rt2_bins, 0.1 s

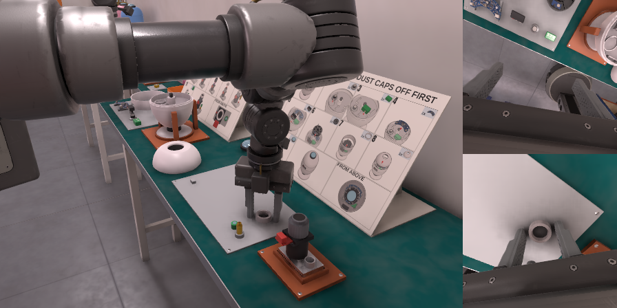R 518 -222 837, 0 0 -100, 55 -83 0, 46. L 529 482 1053, 0 0 -100, 0 -100 0, 110. Camera 47 -710 1315, 56 70 -45, 77 -63 -2

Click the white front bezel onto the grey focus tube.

0 128 127 128 128 128 128 242 128 128 128 128 128 128 0
